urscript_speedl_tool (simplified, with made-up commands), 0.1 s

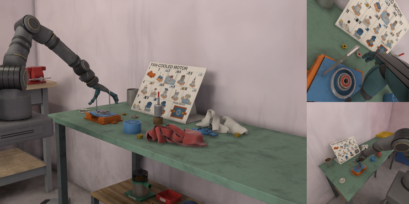R -248 381 1816, 0 100 0, 95 0 32, 81, tips 12 -27 93, 19 106 93, 4 107 94. Base. Camera 463, 0 20 98, 100 -1 0

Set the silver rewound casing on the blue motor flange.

speedl(in_tool([0.000, 0.000, 0.000, 0.00, 0.00, 0.00]), a=5)
rq_move(0)
set_thumb([0.000, 0.000, 0.000])
set_index([0.000, 0.000, 0.000])
set_middle([0.000, 0.000, 0.000])
set_base([0.000, 0.000, 0.00])
